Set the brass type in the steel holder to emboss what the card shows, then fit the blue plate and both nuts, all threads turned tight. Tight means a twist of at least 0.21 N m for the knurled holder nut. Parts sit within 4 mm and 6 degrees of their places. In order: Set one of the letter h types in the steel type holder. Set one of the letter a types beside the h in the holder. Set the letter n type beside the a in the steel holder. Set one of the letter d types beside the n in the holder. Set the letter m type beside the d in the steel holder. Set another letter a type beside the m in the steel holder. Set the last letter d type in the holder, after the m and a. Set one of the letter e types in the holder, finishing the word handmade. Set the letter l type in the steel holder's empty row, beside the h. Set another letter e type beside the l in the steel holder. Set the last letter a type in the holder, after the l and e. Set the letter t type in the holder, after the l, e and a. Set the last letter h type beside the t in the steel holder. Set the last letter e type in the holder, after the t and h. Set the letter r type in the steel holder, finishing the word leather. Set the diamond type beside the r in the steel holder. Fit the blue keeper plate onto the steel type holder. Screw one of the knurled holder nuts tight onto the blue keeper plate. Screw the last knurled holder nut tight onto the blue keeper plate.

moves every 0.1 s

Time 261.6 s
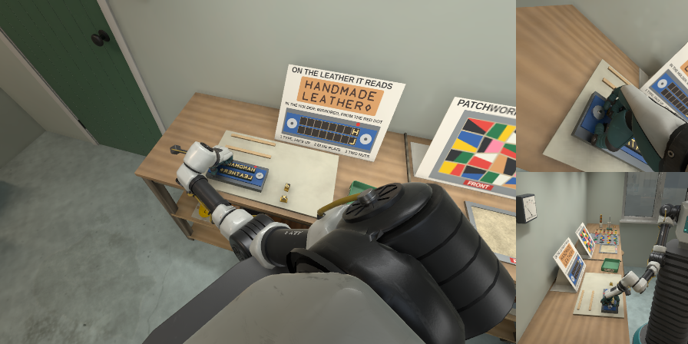C555 R461674378500600500530500595017t517524607i517568607m506543574r490540566l478539559e498619288 E462555

R490500508
R484500506t501501500
R483501506i499502502
R486501498
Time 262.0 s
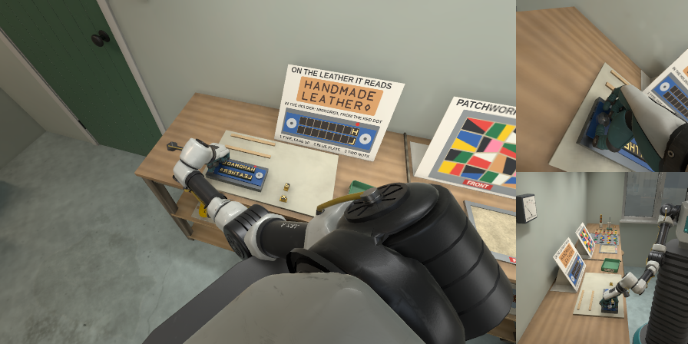C555 R456674381500600500530500595018t515523607i517568607m506543574r490540566l478539559e494615292 E462555

R490501488t503502499
R500501485i499502501
R510501488
R516501490t499500500
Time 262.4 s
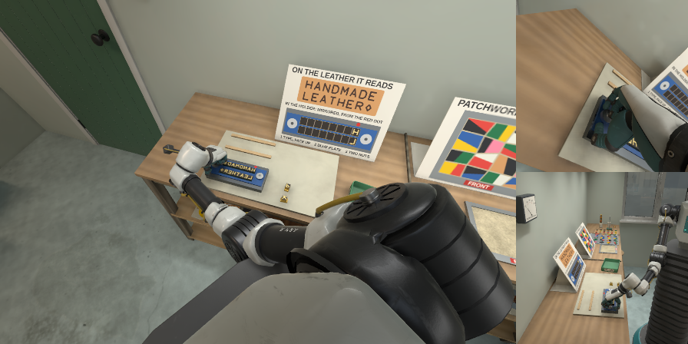C555 R456674377500600500530500595017t518525606i517571608m506543574r490540566l478539559e495617288 E462555

R517502491
R514502500
R511502510i500498500
R507501510
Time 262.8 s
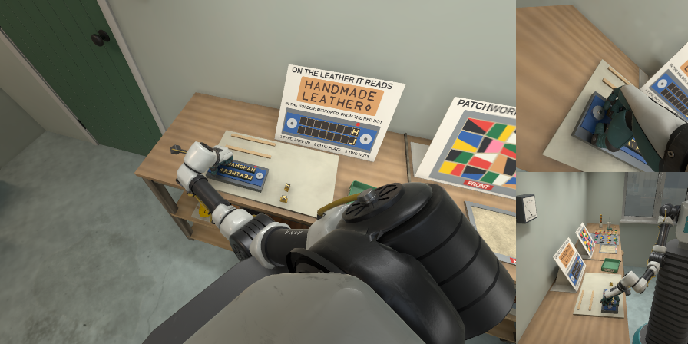C555 R461674378500600500530500595016t517525606i517569607m506543574r490540566l478539559e498619288 E462555

R503500505
R500500500
hold
Ri499503502
R496500500t501501500
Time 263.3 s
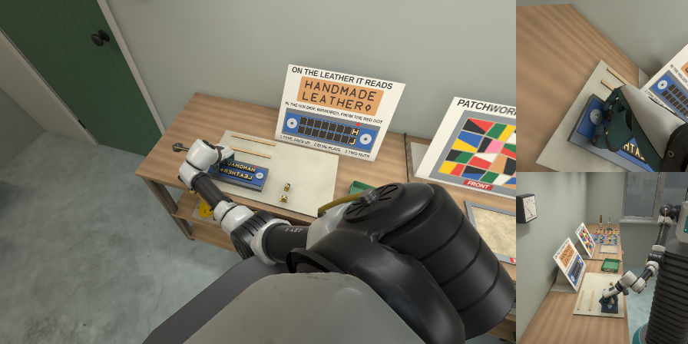C555 R462674380500600500530500595017t516524606i517568607m506543574r490540566l478539559e498618289 E462555

R490500501
R484500503i499503502
R481501507i499503502
R483501503t504501500
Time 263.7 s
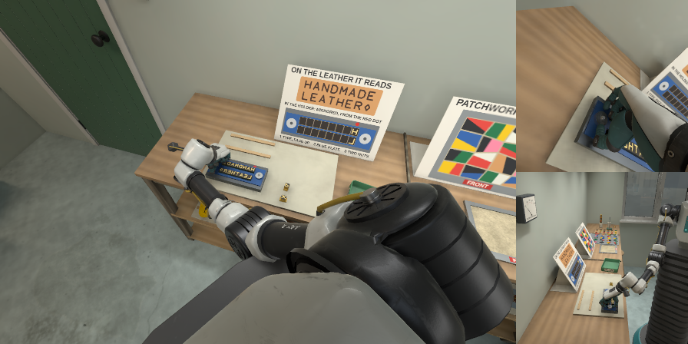C555 R458674381500600500530500595018t514524607i517570608m506543574r490540566l478539559e494616292 E462555

R487501493t505502499
R495501486
R505501487t500500499i500500501
R514502489t499500500
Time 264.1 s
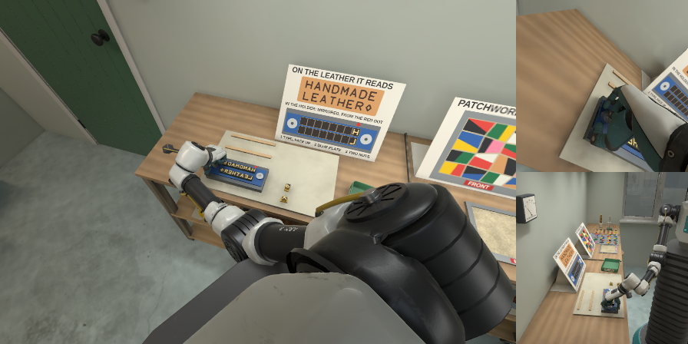C555 R455674377500600500530500595017t519525606i517571608m506543574r490540566l478539559e494617288 E462555

R516502489i500499501
R516502495t499500500
R513502506i499497500
R505502512
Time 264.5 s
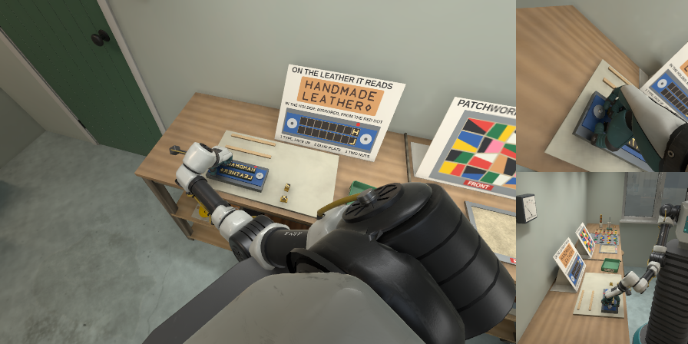C555 R461674378500600500530500595016t517525606i517568607m506543574r490540566l478539559e498619287 E462555

R494501509
R486500506
R483500507i499503502
R484500503t504502500
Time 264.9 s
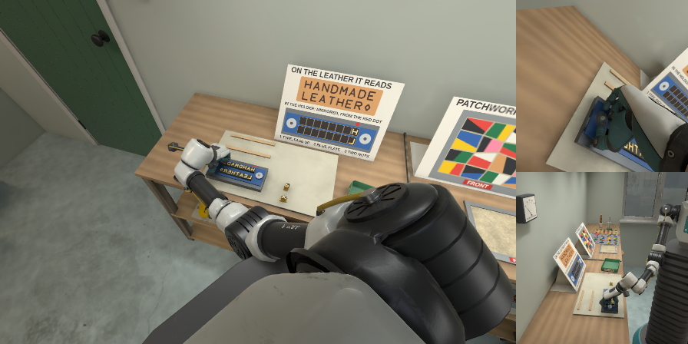C555 R458674381500600500530500595018t514523607i517568607m506543574r490540566l478539559e494616292 E462555

R486500493
R494501487t504502499i499502501
R505501487t501500500
R514501490t499500500
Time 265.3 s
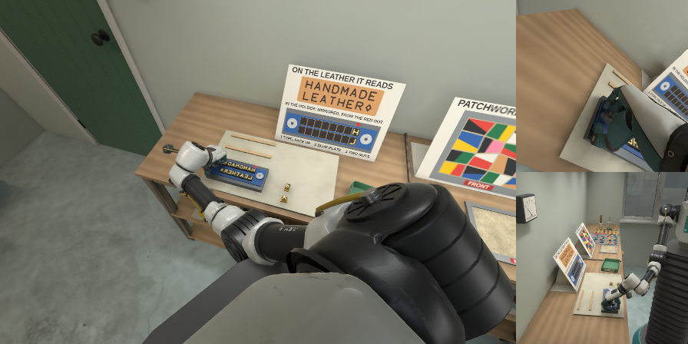C555 R455674377500600500530500595017t518525606i517571608m506543574r490540566l478539559e494617288 E462555

R517501490
R515501492i500499501
R510501498
R502501505500496500500t500499500
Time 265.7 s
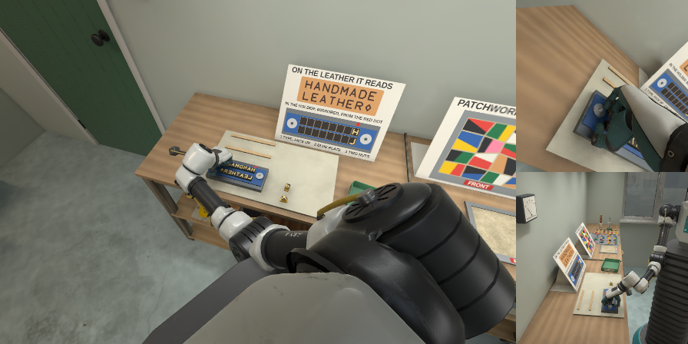C555 R460674376500600500530500595017t517525606i517570608m506543574r490540566l478539559e497619286 E462555

R494501507500488500500
R491500505500482500500i499501501
R494500502499480500500i499502501
R498500500500479500500t500505500i500495500
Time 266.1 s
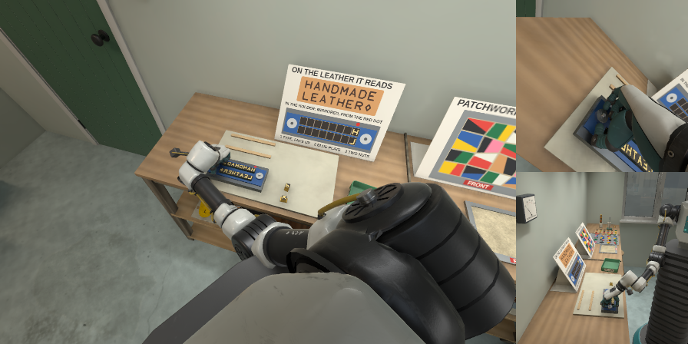C555 R458674379500600500510500600017t517524606i517569608m506543574r490540566l478539559e499620287 E462555

R499500499500479500500
R499501498500483500500i501495500
Rt500499500i500501500
R500501498500501500500t500505498i501494498m500500499r500500499l501500499
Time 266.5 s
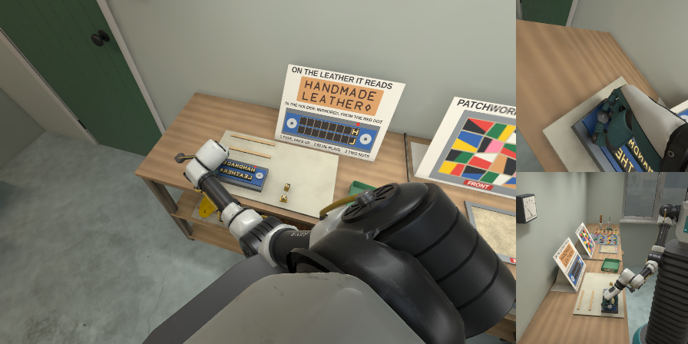C555 R458674379500600500488500599013t518527606i518566607m506543574r490540566l478539559e503621287 E462555

R500501498500511500500t500512495i502488494m500500497r500500497l501500497
R500501498500518500500t501517493i503484492
R500501498500521500500m500500497r500500497l501500497
R500501498500521499500t503517493i503483492m500500497r500500497
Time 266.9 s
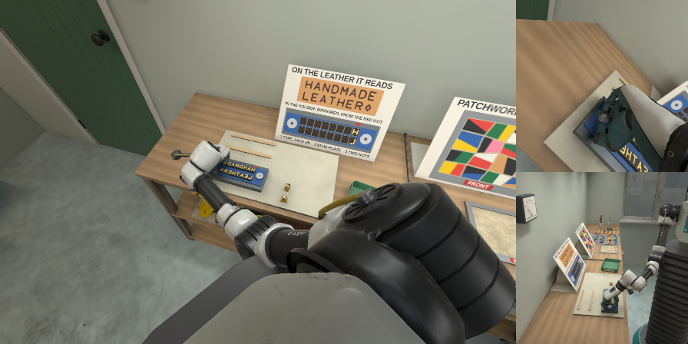C555 R458674379500600500508500600011t515528606i518565607m506543571r490540563l479539556e500620287 E462555

R501501498500521499500t505517493m500500497l500500498
R501501498500521500500m500500497r500500497l500500498
R501501498500521500500
R501501498499521500500m500500497r500501497l500501498
